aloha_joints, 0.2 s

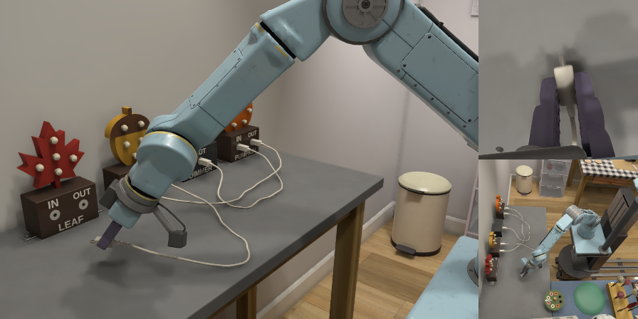R joints -39 45 -1 90 -14 11 11, 600 417 856, 48 33 -81, 58 -82 1, 13. Torso joints 447. Camera 36 787 1222, 58 -74 -34, -78 -62 0
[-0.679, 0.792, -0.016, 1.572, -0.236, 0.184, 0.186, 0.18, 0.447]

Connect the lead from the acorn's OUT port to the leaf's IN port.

[-0.748, 0.868, -0.153, 1.413, -0.202, 0.303, 0.276, 0.00, 0.447]
